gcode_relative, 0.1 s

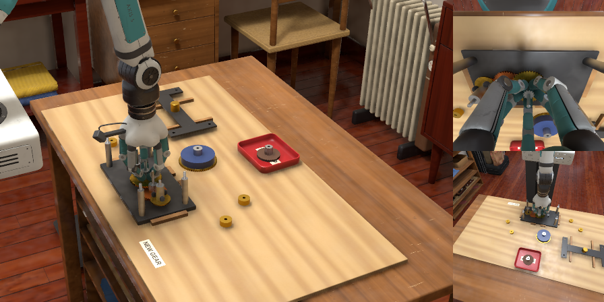R 424 81 815, 0 0 -100, 81 58 0, 15, tips 0 -15 146, 14 -5 146, 9 13 146, -10 13 146, -15 -4 146. Base. Camera -70 -1248 1748, 39 75 -53, 89 -46 1

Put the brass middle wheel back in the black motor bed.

G91 G1 X0.0 Y0.0 Z0.0 A0.0 B0.0 C0.0 S31.5
M100 (thumb) 0.0 -2.6 -0.3
M100 (index) 2.4 -1.2 -0.4
M100 (middle) 1.3 1.4 -0.3
M100 (ring) -1.2 2.3 -0.3
M100 (little) -2.4 -1.1 -0.4
